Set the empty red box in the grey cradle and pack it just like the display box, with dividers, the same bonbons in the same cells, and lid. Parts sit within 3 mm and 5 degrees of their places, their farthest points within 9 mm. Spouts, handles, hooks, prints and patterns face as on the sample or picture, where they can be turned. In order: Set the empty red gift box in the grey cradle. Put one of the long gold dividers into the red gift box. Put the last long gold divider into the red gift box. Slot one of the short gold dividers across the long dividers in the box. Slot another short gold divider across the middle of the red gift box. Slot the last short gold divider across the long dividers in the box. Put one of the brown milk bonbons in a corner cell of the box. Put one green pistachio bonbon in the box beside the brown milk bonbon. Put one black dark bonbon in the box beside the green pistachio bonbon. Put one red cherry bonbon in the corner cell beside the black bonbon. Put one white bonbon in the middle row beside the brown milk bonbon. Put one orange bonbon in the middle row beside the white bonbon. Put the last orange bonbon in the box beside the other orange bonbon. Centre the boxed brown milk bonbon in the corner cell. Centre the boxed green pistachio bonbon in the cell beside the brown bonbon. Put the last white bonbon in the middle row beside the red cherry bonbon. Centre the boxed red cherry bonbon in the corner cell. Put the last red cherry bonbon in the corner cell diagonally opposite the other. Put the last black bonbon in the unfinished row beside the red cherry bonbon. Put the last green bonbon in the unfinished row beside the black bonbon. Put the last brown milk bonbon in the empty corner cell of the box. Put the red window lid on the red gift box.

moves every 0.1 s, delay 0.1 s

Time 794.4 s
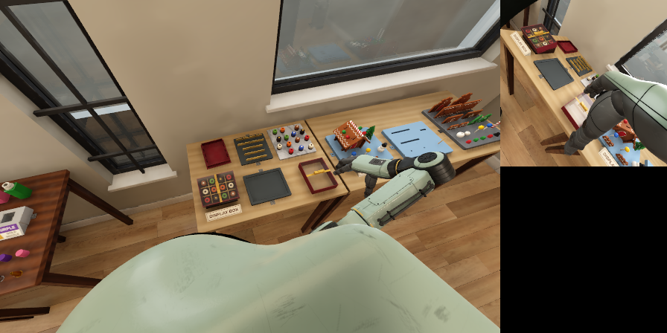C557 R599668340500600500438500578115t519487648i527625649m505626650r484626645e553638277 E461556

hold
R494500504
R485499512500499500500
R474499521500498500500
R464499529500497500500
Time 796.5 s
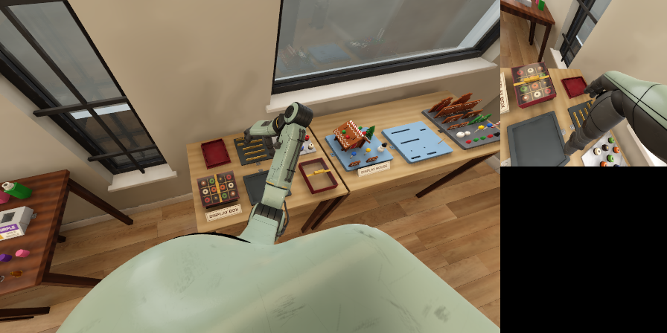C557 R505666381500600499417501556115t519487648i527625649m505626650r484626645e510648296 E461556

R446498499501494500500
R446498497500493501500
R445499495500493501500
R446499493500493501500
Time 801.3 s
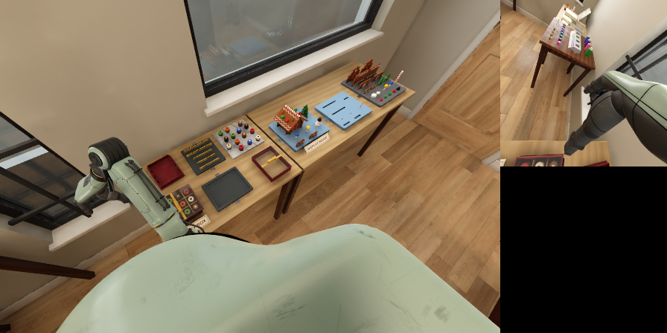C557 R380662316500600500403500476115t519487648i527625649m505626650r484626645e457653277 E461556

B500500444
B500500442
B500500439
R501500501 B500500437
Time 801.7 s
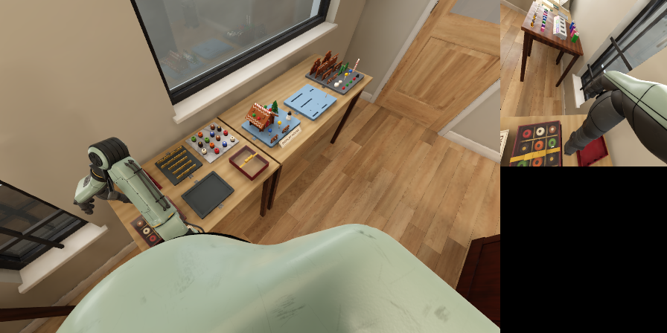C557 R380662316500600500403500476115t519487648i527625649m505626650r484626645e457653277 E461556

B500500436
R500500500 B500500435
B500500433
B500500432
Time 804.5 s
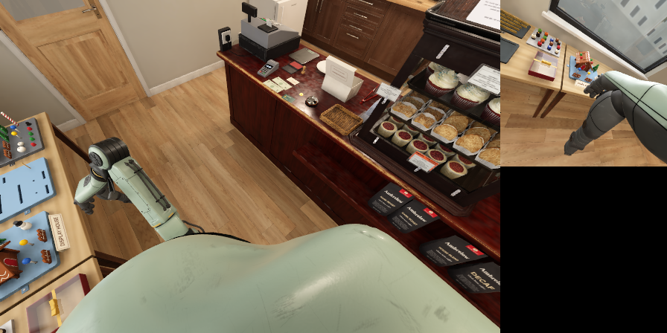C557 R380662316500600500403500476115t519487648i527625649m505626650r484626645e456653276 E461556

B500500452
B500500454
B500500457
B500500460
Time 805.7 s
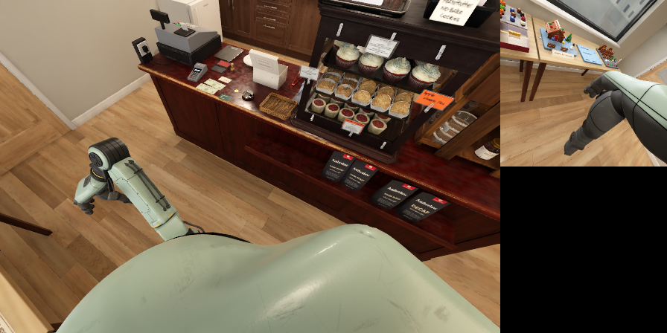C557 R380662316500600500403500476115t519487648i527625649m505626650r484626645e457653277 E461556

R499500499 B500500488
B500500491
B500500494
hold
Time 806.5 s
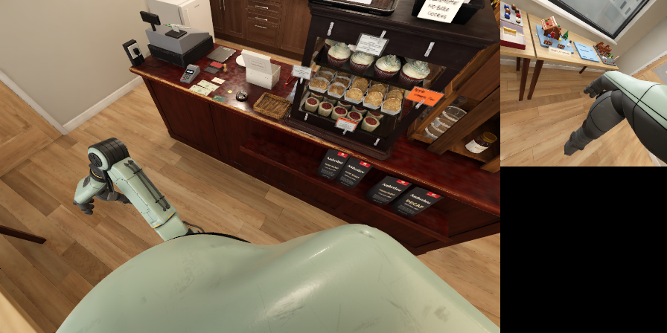C557 R380662316500600500403500476115t519487648i527625649m505626650r484626645e457653277 E461556

B513500525
R499500500 B516500529
B518501534
B520501540
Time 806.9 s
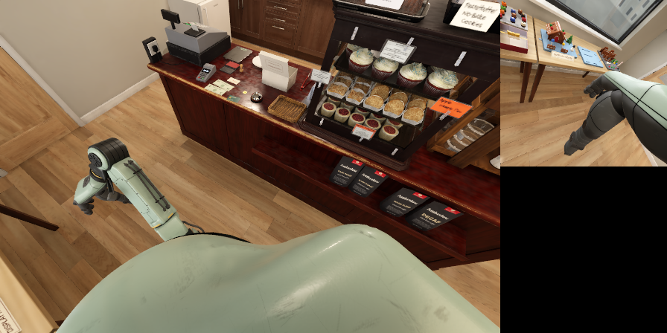C557 R380662316500600500403500476115t519487648i527625649m505626650r484626645e458653277 E461556

R499500499 B522501543
B525501546
B527501551
B529501555
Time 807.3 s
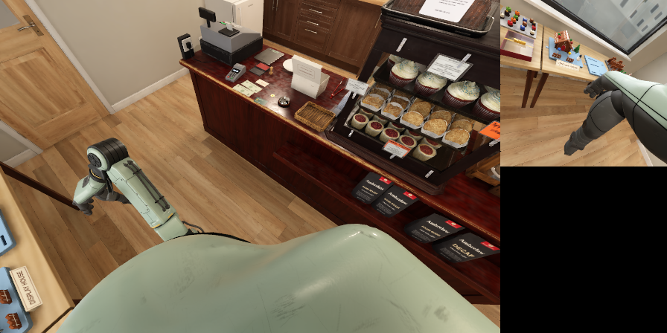C557 R380662316500600500403500476115t519487648i527625649m505626650r484626645e457653277 E461556

B531502558
B532502562
B533502563
B534502564
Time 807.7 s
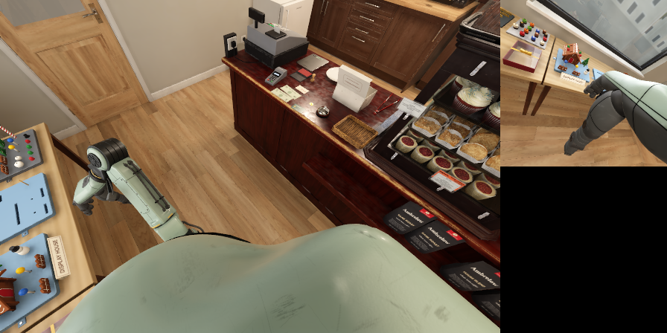C557 R380662316500600500403500476115t519487648i527625649m505626650r484626645e457653277 E461556

B535502566
B536503568
B537503569
R499500499 B537503568
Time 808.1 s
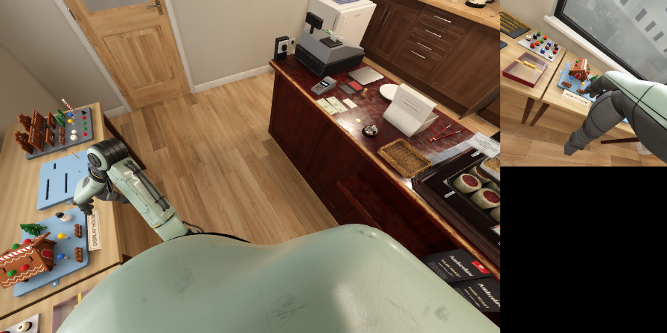C557 R380662316500600500403500476115t519487648i527625649m505626650r484626645e460653276 E461556

B537503568
B536503567
B535503566
B535503565
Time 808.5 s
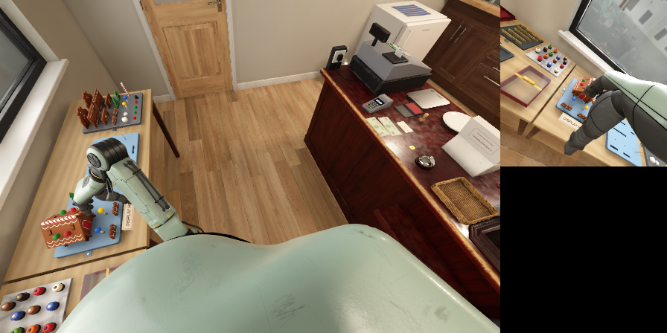C557 R380662315500600500403501476115t519487648i527625649m505626650r484626645e457653277 E461556

B534502564
B533502561
B532502560
B530502557
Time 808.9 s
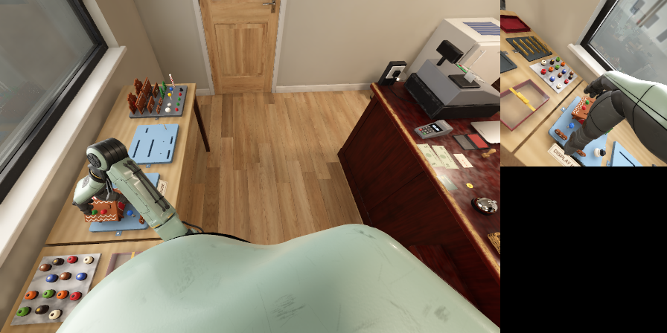C557 R380662315500600500403500476115t519487648i527625649m505626650r484626645e457653277 E461556

R500500500 B528502554
B526502550
B525502545
B522502540
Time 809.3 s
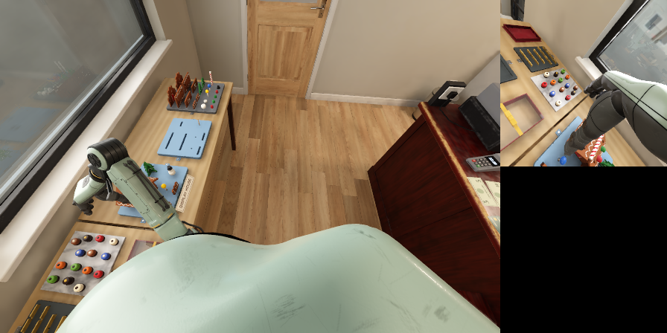C557 R380662316501600500403501476115t519487648i527625649m505626650r484626645e459653277 E461556

B520501536
B517501532
B515501529
R501500500 B512501524
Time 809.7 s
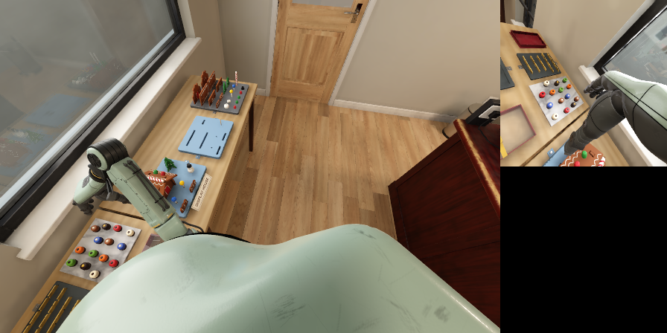C557 R380662316500600500403501476115t519487648i527625649m505626650r484626645e458653277 E461556

B509501519
B506501513
R502499500 B504501509
hold
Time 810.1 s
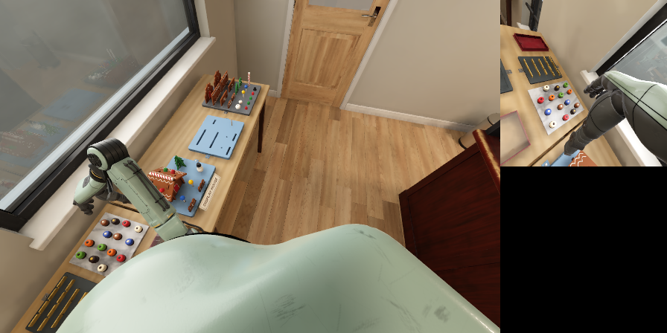C557 R380662316500600500403500476115t519487648i527625649m505626650r484626645e457653277 E461556

hold
hold
hold
hold
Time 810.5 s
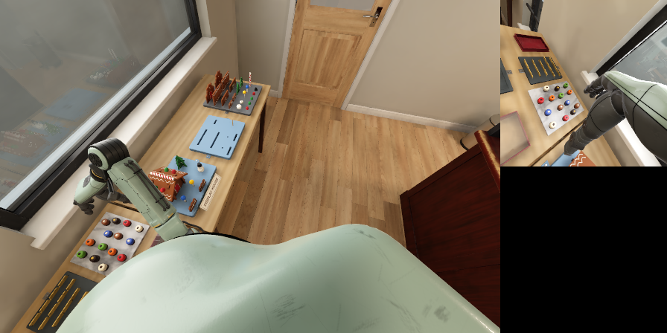C557 R380662316500600500403500476115t519487648i527625649m505626650r484626645e457653277 E461556

hold
hold
B500500500
E511500
E533500
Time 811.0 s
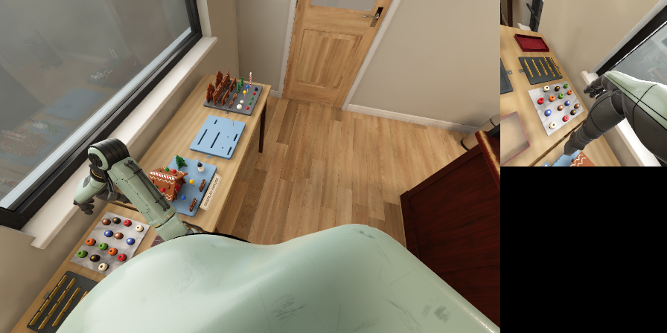C557 R380662316500600500403500476115t519487648i527625649m505626650r484626645e457653277 E461556

E563500
E594500
E621500
E641500
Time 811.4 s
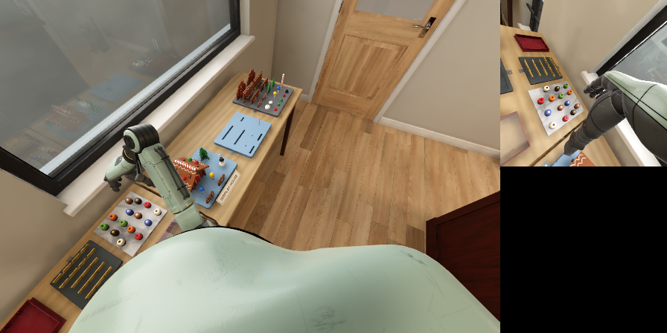C557 R418662353500600500401500512115t519487648i527625649m505626650r484626645e476653289 E482556

E653500
E656500
E649499
E633499
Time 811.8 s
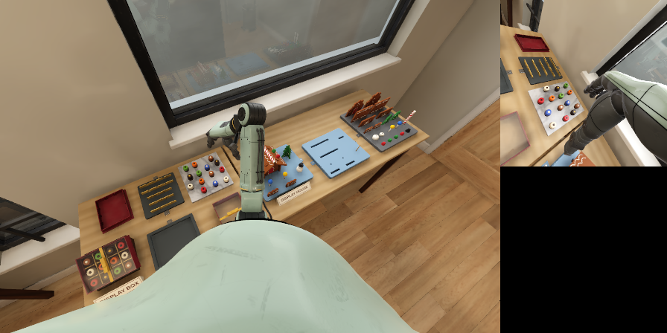C557 R499662378500600500424500565115t519487648i527625649m505626650r484626645e513653293 E515556

E609500
E579500
hold
hold
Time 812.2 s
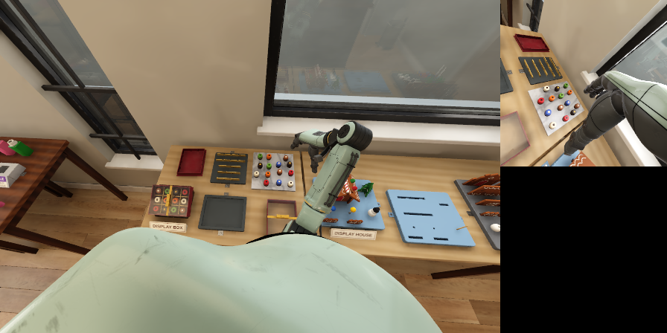C557 R565662363500600500461500592115t519487648i527625649m505626650r484626645e539653281 E542556

hold
hold
hold
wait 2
R492496503500498500500
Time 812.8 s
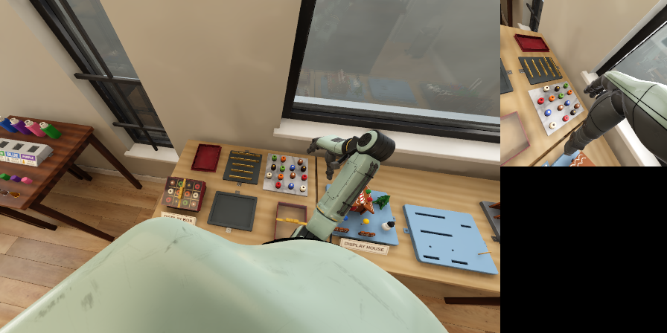C556 R570662360500600500465500594115t519487648i527625649m505626650r484626645e541653279 E544556

R482492507500496500500
R470490513500493500500
R459491518500490500500
R454491519500489500500
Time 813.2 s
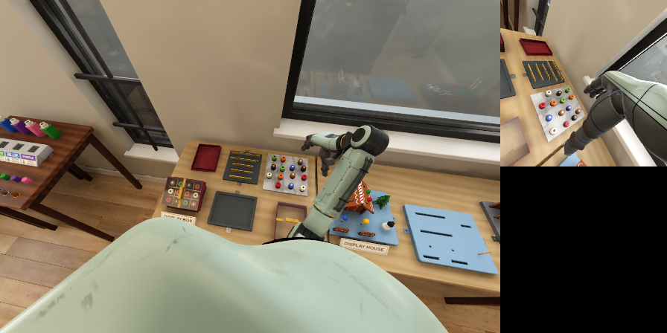C556 R561659365501600500457500590115t519487648i527625649m505626650r484626645e538652284 E544556

R453491519500489500500
R453491520500489501500
R453492520500489501500
R453492520500489501500
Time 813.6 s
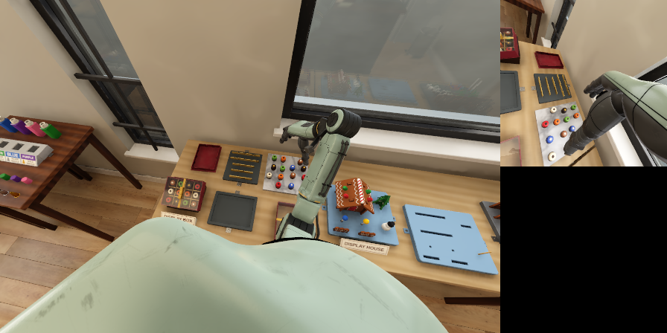C556 R540655373501600499442501582115t519487648i527625649m505626650r484626645e532650291 E544556

R453491520501489501500
R453491519501489501500
R453491519500489500500
R453491519500489500500
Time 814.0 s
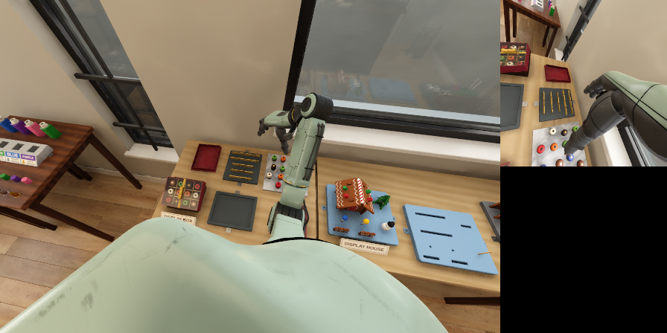C556 R519651382501600499429501571115t519487648i527625649m505626650r484626645e525645300 E544556

R453491520501489501500
R453491520501489501500
R453491519501489501500
R453491519500489501500
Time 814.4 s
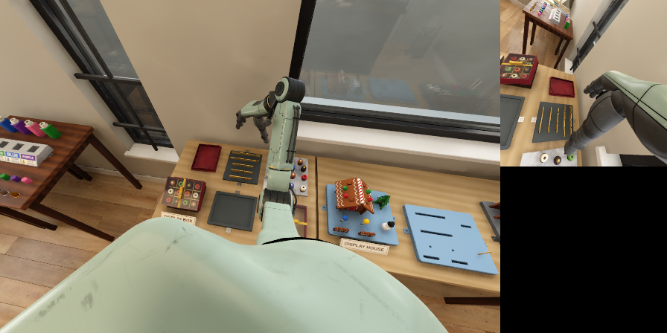C556 R498647391501600500418501558115t519487648i527625649m505626650r484626645e516639310 E544556

R453492519500489501500
R454491520501489500500
R454491520501489500500
R453491520501489501500
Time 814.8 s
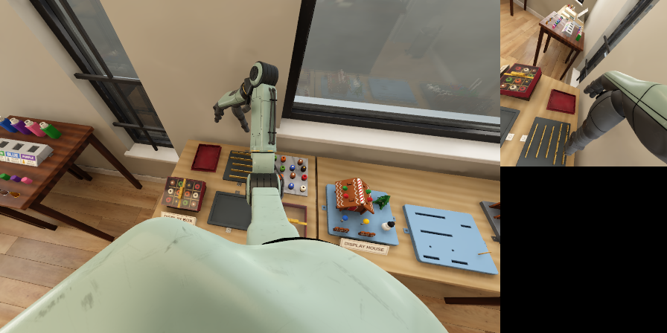C556 R475643401501600499409501541115t519487648i527625649m505626650r484626645e507628319 E544556

R453492519501489501500
R453492519501489501500
R455492519501489501500
R461493517501491501500
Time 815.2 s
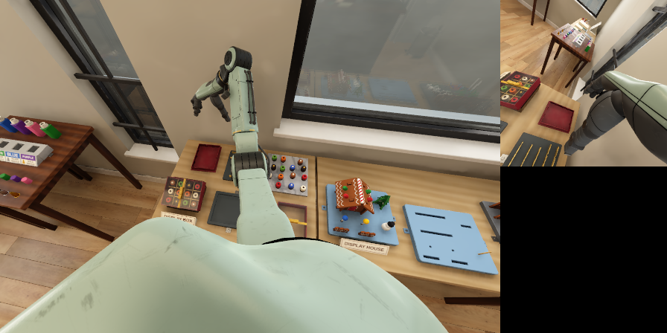C556 R454640409500600499403501524115t519487648i527625649m505626650r484626645e496614328 E544556

R467495514501492501500
R472496513501493500500
R477496511501495500500
R482497509501496501500
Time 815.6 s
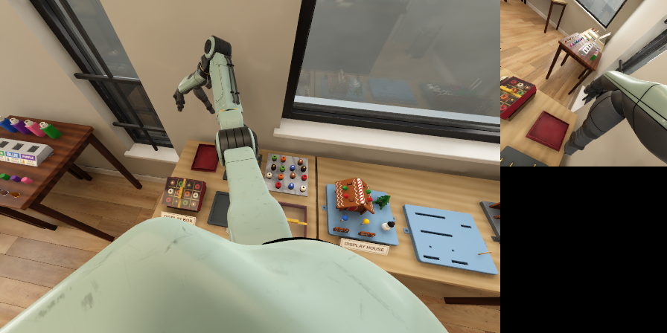C556 R441638415501600499401501514115t519487648i527625649m505626650r484626645e489598334 E544556

R490499505
hold
hold
hold
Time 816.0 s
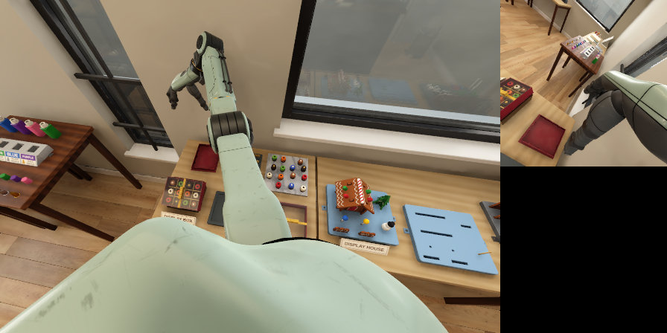C556 R438638416500600500401500512115t519487648i527625649m505626650r484626645e488594335 E544556

hold
hold
R500501501
R500503500e500502500
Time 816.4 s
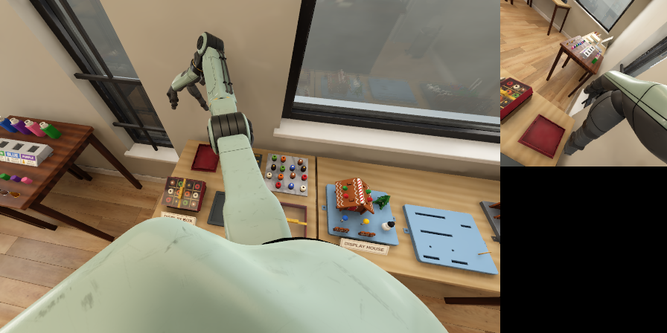C556 R439638416500600500401500512115t519487648i527625649m505626650r484626645e488594335 E544556

R501507500e500508500
R500512500e500513500
R500515500e500516500
R500518500e500518500
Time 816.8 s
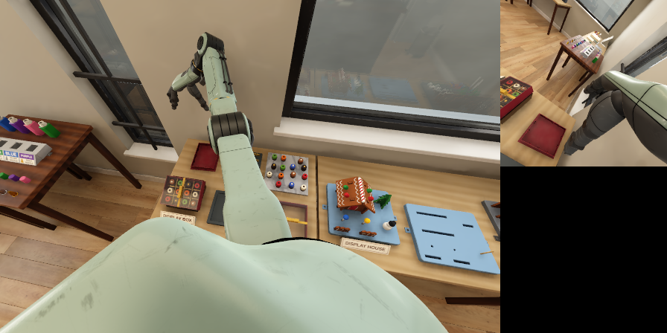C556 R438638417500600500401500512115t519487648i527625649m505626650r484626645e488595335 E544556

R500522500e500520500
R500525500e500522500
R500525500e500523499
R500523500e500523499
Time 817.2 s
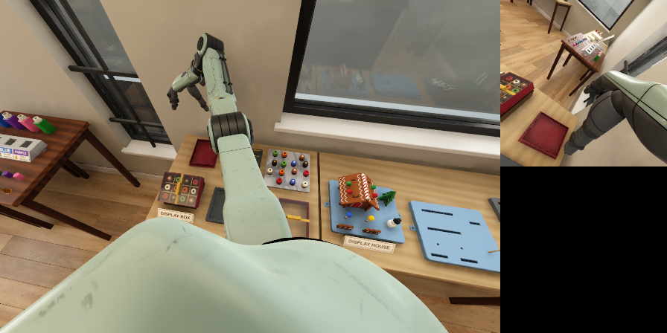C556 R438639416500600500401500512115t519487648i527625649m505626650r484626645e488595335 E544556

R500522500e500522500
R501521499e500522500
R501518500e500520500
R500519500e500520500
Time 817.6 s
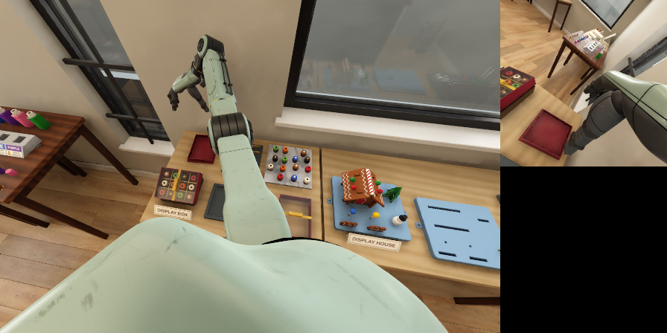C556 R439640416500600500401500512115t519487648i527625649m505626650r484626645e488595335 E544556

R500519500e500520500
R500521500e500521500
R500521500e500521500
R500520500e500521500
